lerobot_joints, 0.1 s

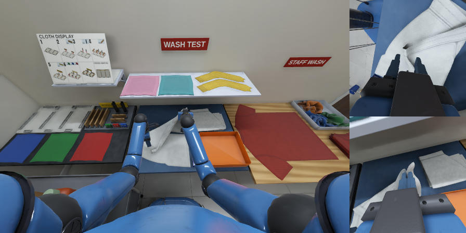R joints -20 15 99 -19 -62 21, 674 -69 1060, 82 -1 -57, -1 -100 0, 4. L joints -1 20 82 5 -112 109, 512 191 909, -19 -8 -98, 94 29 -21, 41. Torso joints 766. Base. Head 0 50. Camera 108 0 1688, 64 0 -77, 0 -100 0
{"right_j1.pos": -19.9, "right_j2.pos": 15.4, "right_j3.pos": 98.9, "right_j4.pos": -18.9, "right_j5.pos": -62.2, "right_j6.pos": 21.3, "right_grip.pos": 4, "left_j1.pos": -0.8, "left_j2.pos": 19.6, "left_j3.pos": 82.0, "left_j4.pos": 5.1, "left_j5.pos": -112.4, "left_j6.pos": 109.5, "left_grip.pos": 44, "t1.pos": 766.1, "forward.pos": 0.0, "left.pos": 0.0, "turn_left.pos": 0.0, "pan.pos": 0.0, "tilt.pos": 49.9}

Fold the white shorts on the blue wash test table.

{"right_j1.pos": -19.8, "right_j2.pos": 15.4, "right_j3.pos": 98.9, "right_j4.pos": -18.9, "right_j5.pos": -62.1, "right_j6.pos": 21.2, "right_grip.pos": 3, "left_j1.pos": -0.7, "left_j2.pos": 22.2, "left_j3.pos": 73.0, "left_j4.pos": 7.4, "left_j5.pos": -110.6, "left_j6.pos": 114.7, "left_grip.pos": 40, "t1.pos": 766.2, "forward.pos": 0.1, "left.pos": 0.0, "turn_left.pos": 0.0, "pan.pos": 0.0, "tilt.pos": 49.9}
